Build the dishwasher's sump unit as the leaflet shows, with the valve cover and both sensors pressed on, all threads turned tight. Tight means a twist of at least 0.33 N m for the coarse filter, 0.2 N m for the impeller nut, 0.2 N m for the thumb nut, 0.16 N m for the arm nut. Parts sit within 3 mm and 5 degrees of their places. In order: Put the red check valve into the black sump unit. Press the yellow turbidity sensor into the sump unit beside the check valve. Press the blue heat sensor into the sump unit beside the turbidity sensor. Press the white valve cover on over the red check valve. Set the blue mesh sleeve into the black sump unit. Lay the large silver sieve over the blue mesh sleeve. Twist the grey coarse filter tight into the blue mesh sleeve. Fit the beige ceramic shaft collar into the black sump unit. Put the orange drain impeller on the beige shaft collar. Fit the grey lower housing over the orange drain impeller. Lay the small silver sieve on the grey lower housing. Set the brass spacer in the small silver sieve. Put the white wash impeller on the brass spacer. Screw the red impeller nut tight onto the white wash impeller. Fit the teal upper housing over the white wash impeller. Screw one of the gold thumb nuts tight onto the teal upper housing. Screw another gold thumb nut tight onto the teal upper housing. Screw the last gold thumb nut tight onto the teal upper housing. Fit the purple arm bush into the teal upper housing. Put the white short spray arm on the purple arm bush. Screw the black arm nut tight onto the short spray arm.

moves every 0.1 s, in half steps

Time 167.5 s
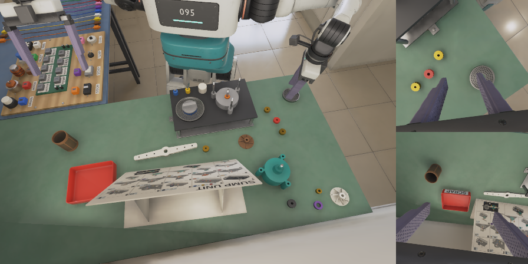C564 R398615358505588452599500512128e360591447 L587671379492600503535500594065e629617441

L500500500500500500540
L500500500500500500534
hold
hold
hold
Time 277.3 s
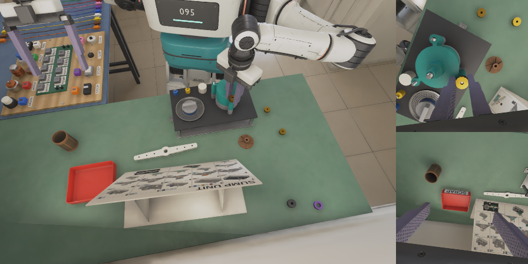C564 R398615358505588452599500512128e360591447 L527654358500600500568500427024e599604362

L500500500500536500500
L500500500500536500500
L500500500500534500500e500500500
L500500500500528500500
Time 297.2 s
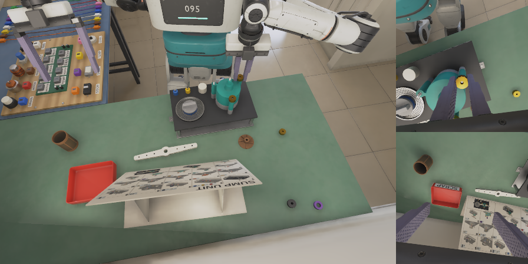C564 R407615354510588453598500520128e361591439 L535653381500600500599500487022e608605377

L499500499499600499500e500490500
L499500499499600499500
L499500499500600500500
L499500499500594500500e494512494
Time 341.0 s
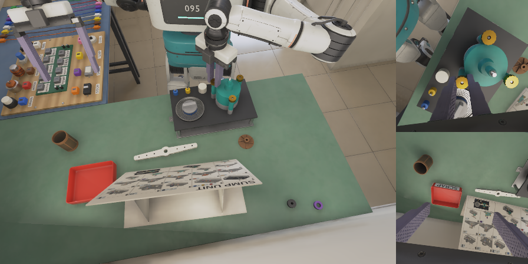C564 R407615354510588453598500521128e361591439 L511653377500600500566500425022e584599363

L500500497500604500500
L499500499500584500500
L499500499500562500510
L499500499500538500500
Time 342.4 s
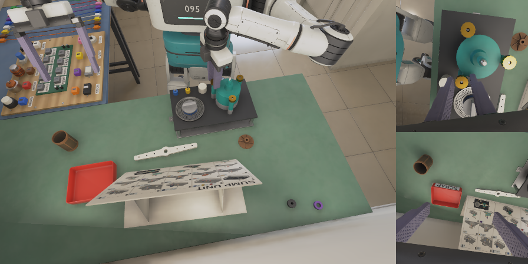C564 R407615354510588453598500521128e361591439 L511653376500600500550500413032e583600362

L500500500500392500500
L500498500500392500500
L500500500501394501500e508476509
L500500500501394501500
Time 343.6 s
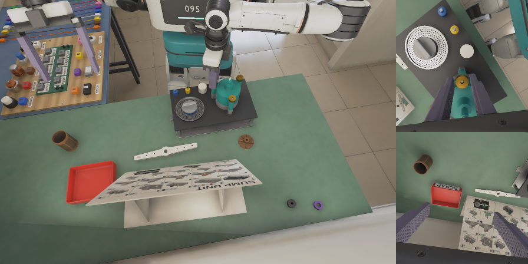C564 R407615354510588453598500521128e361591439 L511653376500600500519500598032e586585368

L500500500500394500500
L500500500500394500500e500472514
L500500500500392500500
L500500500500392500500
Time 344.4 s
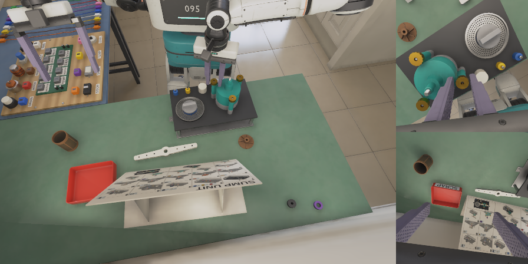C564 R407615354510588453598500521128e361591439 L511653376500600500401500514032e585572374

L500500500500394500500
L500500500500396500500
L500500500500416500500
L500498500500440500480e493476516
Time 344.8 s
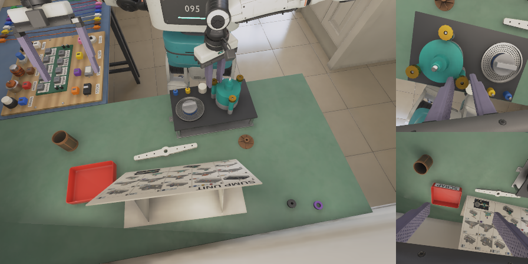C564 R407615354510588453598500521128e361591439 L511653376500600500417500444032e584567377

L500500500500464500500
L500500500500482500500
hold
L500500500500498500500
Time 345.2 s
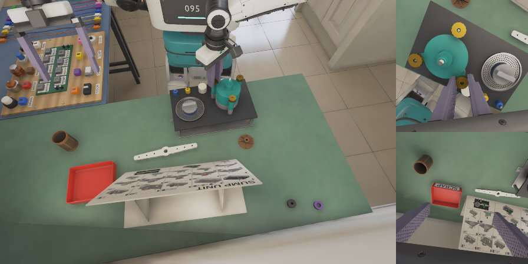C564 R407615354510588453598500521128e361591439 L511653376500600500429500430022e583565379

hold
hold
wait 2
L500500500500546500500
L500500500500590500500
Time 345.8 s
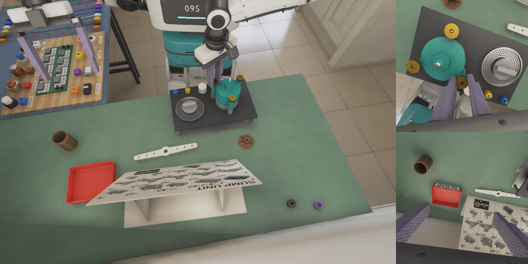C564 R407615354510588453598500521128e361591439 L511653376500600500415500448022e584566378

L500500500500606500500
L500500500500606500500
L500500500500606500500e504528484
L500500500500606500500
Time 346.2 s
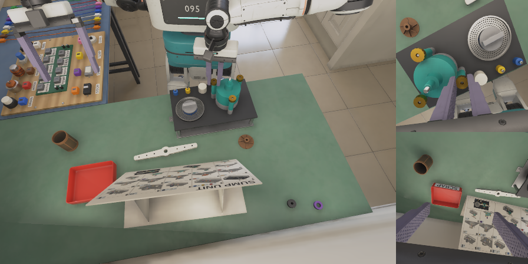C564 R407615354510588453598500521128e361591439 L511653376500600500403500525022e585573373

L500500500500608500500
L500500500500608500500
L500500500500608500500e503524489
L501500499500606500500
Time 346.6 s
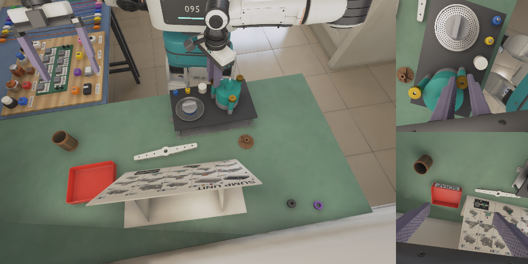C564 R407615354510588453598500521128e361591439 L511653376500600500452500588022e585579370

L501500499500606500500
L501500499500608500500
L501500499500608500500e501522490
L501500499500606500500
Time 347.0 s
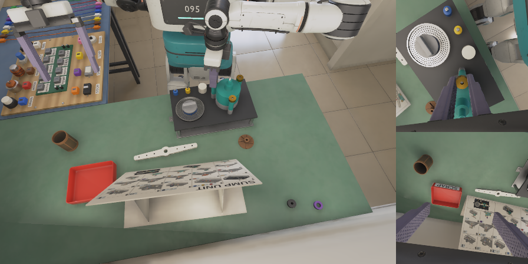C564 R407615354510588453598500521128e361591439 L511653377500600500530500595022e585585367

L501500499500606500500
L501500499500608500500
L501500499500608500500e501520493
L501500499500606500500
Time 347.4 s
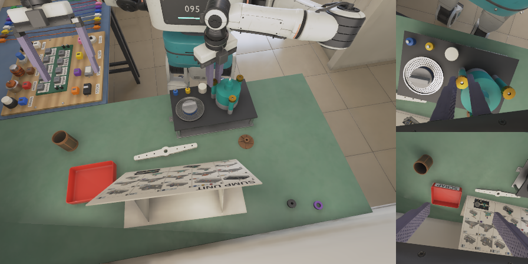C564 R407615354510588453598500521128e361591439 L511653377500600500590500544022e585591365

L501500499500606500500
L501500499500602500500
L500500497500578500500e499512496
L500500497500550500500
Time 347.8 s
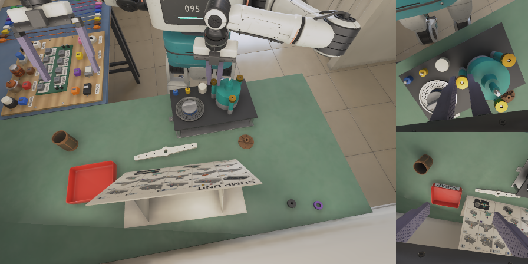C564 R407615354510588453598500521128e361591439 L511653377500600500598500480022e584595364

L500500497500538500500
L500500497500536500500
L500500497500534500500
L500500497500540500500
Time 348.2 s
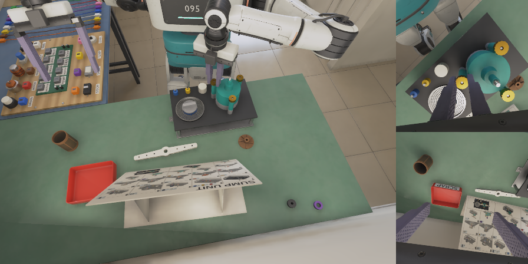C564 R407615354510588453598500521128e361591439 L511653377500600500589500454022e584597363

L500500497500566500500
L500500497500592500500e499516496
L500500497500604500500
L500500497500600500500
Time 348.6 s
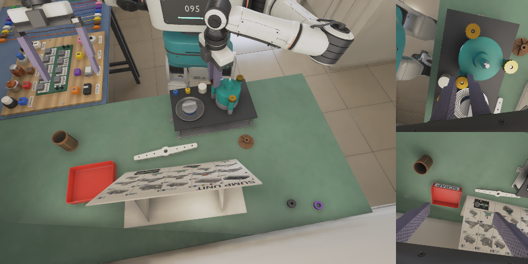C564 R407615354510588453598500521128e361591439 L511654377500600500540500408022e583600362

L499500499500568500500
L499500499500536500500
L499500499500520500500
L499500499500518500500
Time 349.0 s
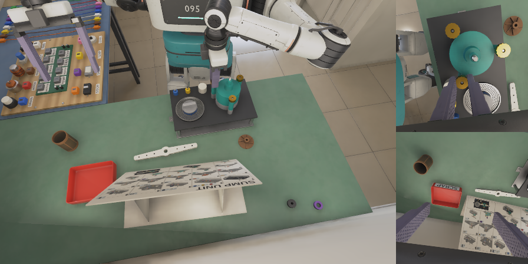C564 R407615354510588453598500521128e361591439 L511654377500600500513500401022e583603362

L499500499501518501500
L499500499501516501510
L499500499500512500500e500498500
L499500499500510500500
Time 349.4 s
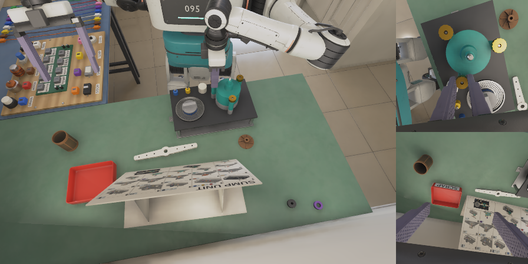C564 R407615354510588453598500521128e361591439 L511654377500600500501500400022e583603362

L499500499500506500500
hold
L500500500
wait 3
L500500500500456500500
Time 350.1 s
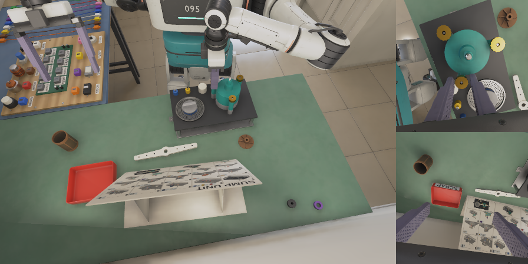C564 R407615354510588453598500521128e361591439 L511653376500600500499500400032e583603362

L500500500500410500500e507482504
L500500500500394500500
L500500500500394500500
L500500500501392501500e506474509
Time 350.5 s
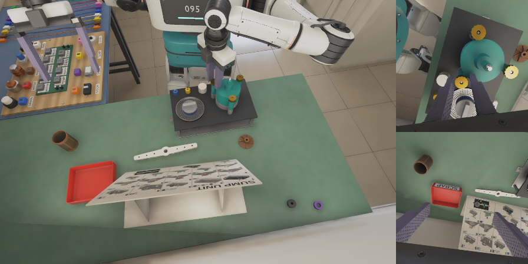C564 R407615354510588453598500521128e361591439 L511654376500600500566500425032e584600362

L500500500501392501500
L500500500500394500500
L500500500500394500500
L499498501500394500500e504476507
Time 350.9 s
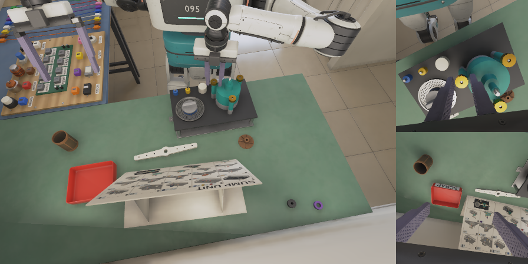C564 R407615354510588453598500521128e361591439 L511654376500600500600500496032e585595364

L501500501500392500500
L500500500500392500500
L500500500500394500500e504472510
L500500500500394500500
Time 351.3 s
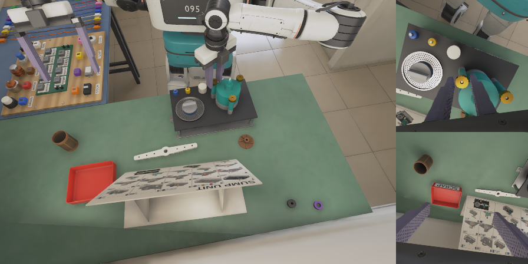C564 R407615354510588453598500521128e361591439 L511654376500600500572500570032e585589366

L500500500500394500500
L500500500501392501500
L500500500499392501500e504474513
L500500500500394500500
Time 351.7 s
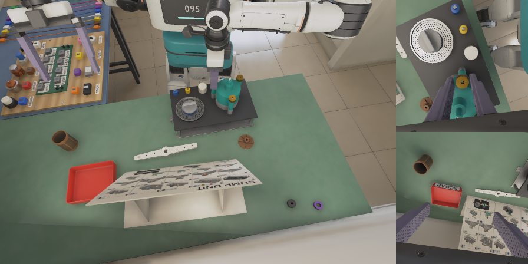C564 R407615354510588453598500520128e361591439 L511654376500600500499500600032e586584368

L499498501500394500500
L500500500500394500500e498470513
L500500500500394500500
L500500500500392500500
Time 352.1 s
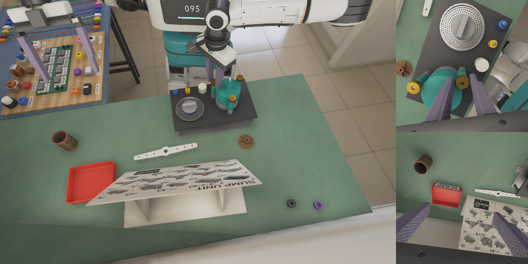C564 R407615354510588453598500521128e361591439 L511654376500600500427500568032e586578371

L500500500500392500500
L500500500500394500500e496468518
L500500500500394500500
L500500500500394500500
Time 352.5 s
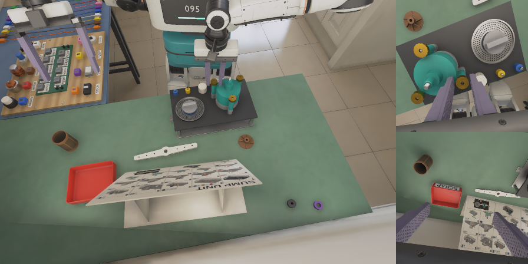C564 R407615354510588453598500521128e361591439 L511654376500600500400500494032e585572374

L500500500500396500500
L500500500500416500500
L500498500500440500480
L500500500500464500500e494482511
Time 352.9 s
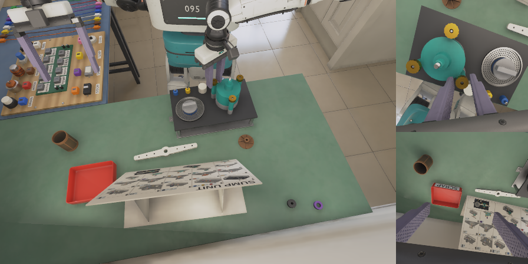C564 R407615354510588453598500521128e361591439 L511654376500600500423500436032e584567377

L500500500500482500500
hold
L500500500500498500500
hold
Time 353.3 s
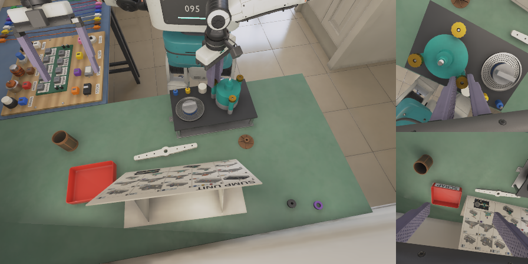C564 R407615354510588453598500521128e361591439 L511654376500600500429500430022e584565378

hold
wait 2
L500500500500544500500
L500500500500588500500
L500500500500602500500
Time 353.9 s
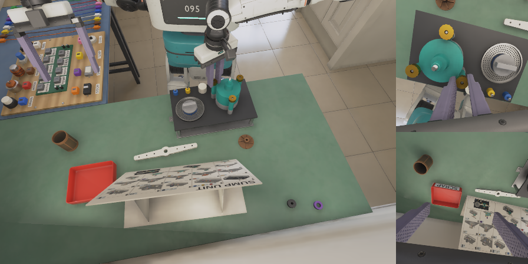C564 R407615354510588453598500521128e361591439 L511654376500600500410500456022e584568376

L500500500500602500500
L500500500500602500500
L500500500500602500500e503524486
L500500500500604500500
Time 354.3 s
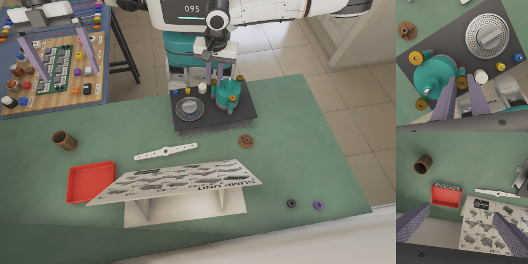C564 R407615354510588453598500521128e361591439 L511654376500600500405500531022e585575372

L500500500500604500500
L501500499500602500500
L501500499500602500500e501522490
L501500499500604500500
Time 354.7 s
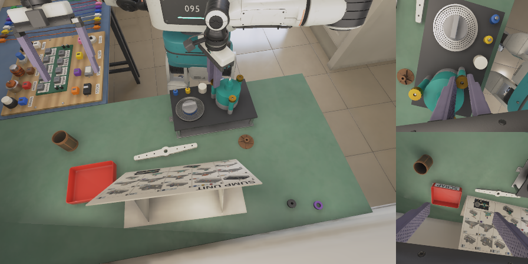C564 R407615354510588453598500521128e361591439 L511654377500600500454500589022e586581369

L501500499499604501500
L501500499499602501500
L501500499500602500500e500520492
L501500499500604500500
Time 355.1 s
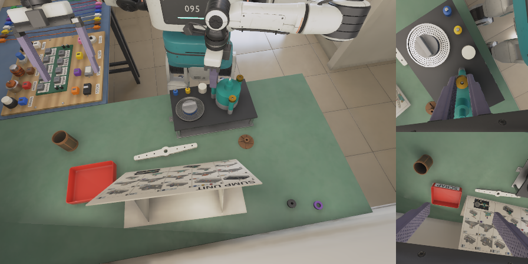C564 R407615354510588453598500521128e361591439 L511654377500600500530500595022e586586367

L501500499500604500500
L501500499500602500500
L501500499500600500500e500518494
L501500499500582500500
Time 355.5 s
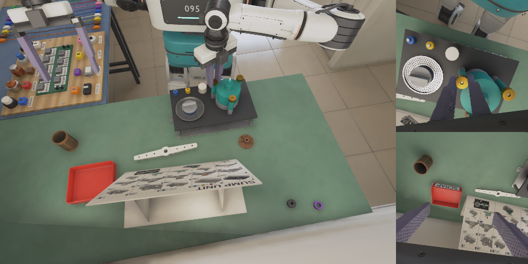C564 R407615354510588453598500520128e361591439 L511654377500600500588500547022e585591365

L501500499499562501500
L501500499499554501500
L501500499500552500500
L501500499500552500500
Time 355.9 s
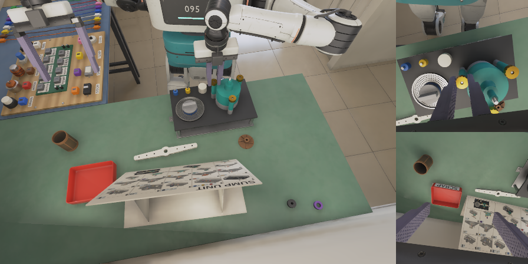C564 R407615354510588453598500521128e361591439 L511654377500600500600500505022e585594364

L501500499500552500500
L501500499500554500500e499506499
L501500499500552500500
L500500500500500500500
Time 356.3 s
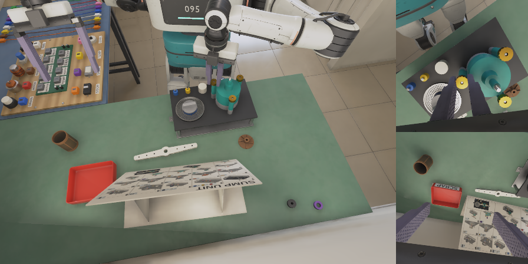C564 R407615354510588453598500521128e361591439 L511654377500600500594500467022e585596364

hold
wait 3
L500500500500498500513
hold
hold
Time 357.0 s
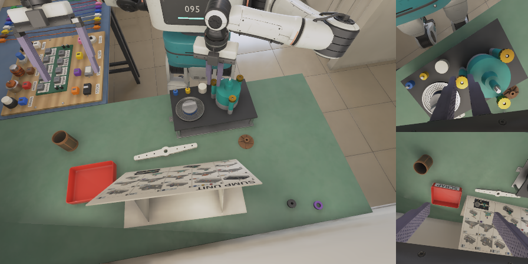C564 R407615354510588453598500521128e361591439 L511654377500600500597500475022e585596364

hold
hold
hold
hold
hold
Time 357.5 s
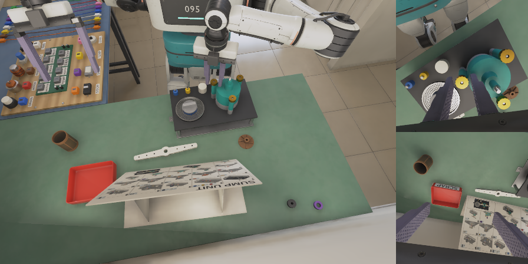C564 R407615354510588453598500521128e361591439 L511654377500600500597500476035e585596364

L500476500
L500450500
L503426500
L507412496500498500500e501452516
